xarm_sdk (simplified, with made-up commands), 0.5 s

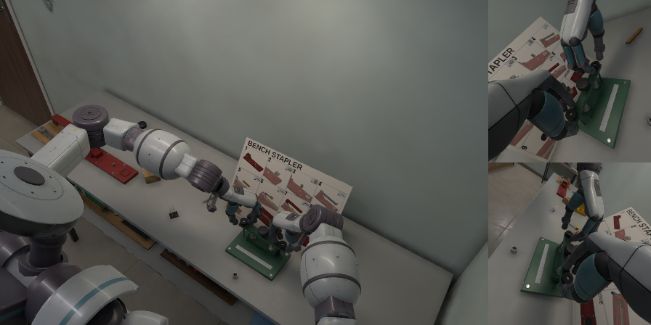R 668 -331 117, 1 1 -100, 28 96 1, 33, tips 21 31 153, 34 84 155, 9 85 154. L 669 -168 115, 0 -1 -100, -75 66 0, 33, tips 21 -31 154, 34 -84 155, 9 -84 154. Base. Camera -37 -653 1250, 58 40 -71, 58 -82 1
right.set_servo_cartesian([668.5, -331.5, 116.9, 179.4, 0.3, 163.5])
right.set_gripper_position(235)
right.move_thumb(21.4, 31.1, 153.2)
right.move_index(33.8, 84.3, 154.7)
right.move_middle(8.9, 84.5, 154.5)
left.set_servo_cartesian([668.6, -168.3, 115.3, -179.7, -0.4, -131.6])
left.set_gripper_position(234)
left.move_thumb(20.9, -31.0, 153.7)
left.move_index(33.5, -84.1, 154.6)
left.move_middle(9.0, -84.4, 154.3)
base.move(0.0, 0.0, 0.0)

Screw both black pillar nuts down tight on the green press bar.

right.set_servo_cartesian([669.5, -331.1, 114.3, 179.3, 0.0, 221.7])
right.set_gripper_position(233)
right.move_thumb(21.5, 30.5, 152.8)
right.move_index(33.8, 84.4, 154.7)
right.move_middle(8.7, 83.9, 154.2)
left.set_servo_cartesian([668.7, -172.2, 114.6, -179.2, -0.1, -73.8])
left.move_thumb(21.0, -31.1, 153.7)
left.move_index(34.1, -83.9, 154.6)
left.move_middle(9.0, -84.2, 154.8)
base.move(0.0, -0.1, 0.0)
